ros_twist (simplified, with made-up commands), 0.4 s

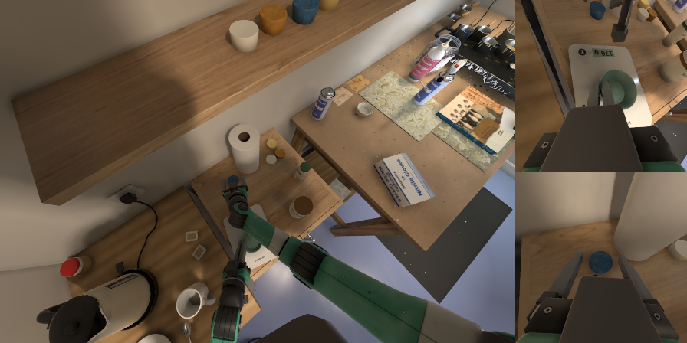R 513 -28 42, 74 -11 -67, -14 -99 0, 68. L 257 36 45, 62 -39 -68, -17 -91 37, 5. Base. Camera 251 -24 755, 33 -15 -93, -43 -91 0

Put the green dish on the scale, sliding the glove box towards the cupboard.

right_twist: {linear: {x: 0.003, y: -0.001, z: -0.013}, angular: {x: 0.00, y: 0.00, z: 0.00}}
right_gripper: {position: 0.068}
left_twist: {linear: {x: 0.000, y: 0.000, z: 0.000}, angular: {x: 0.00, y: 0.00, z: 0.00}}
left_gripper: {position: 0.000}
cmd_vel: {linear: {x: 0.000, y: 0.000}, angular: {z: 0.000}}
